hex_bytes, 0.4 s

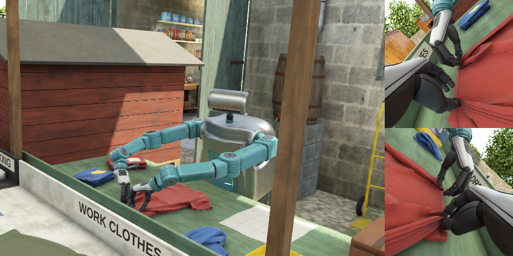R -259 692 1643, 5 98 -20, 27 -21 -94, 0, tips 16 44 122, 23 55 125, 4 53 124. L -192 686 1566, -20 98 6, 93 21 -31, 25, tips 15 -27 125, 21 -67 126, 4 -67 125. Base. Camera 718, 1 20 98, 100 -6 0

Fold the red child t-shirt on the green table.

85189B82F800800800FFF7F77B382680683182080581C80E7ED83E604800800800B387FF80C8007FF7E87FE7FF7E87FE800800800
